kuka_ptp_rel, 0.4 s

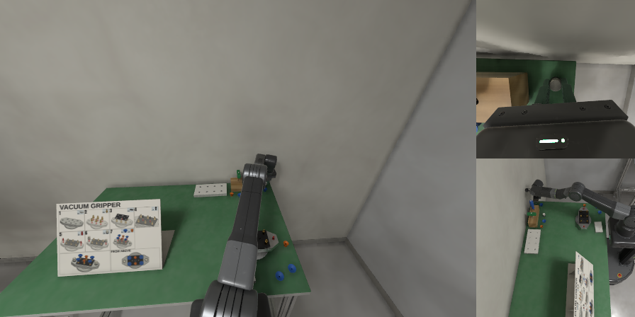R joints 17 84 16 6 67 -24, 835 -283 876, 26 2 -97, 10 -100 0, 22. Torso joints 533. Base. Camera -76 -9 1601, 87 -7 -49, -8 -100 0

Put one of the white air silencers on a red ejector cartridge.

PTP_REL {A1 0.33, A2 -8.04, A3 11.11, A4 0.55, A5 -2.85, A6 -1.79}
GRIP(0.5)
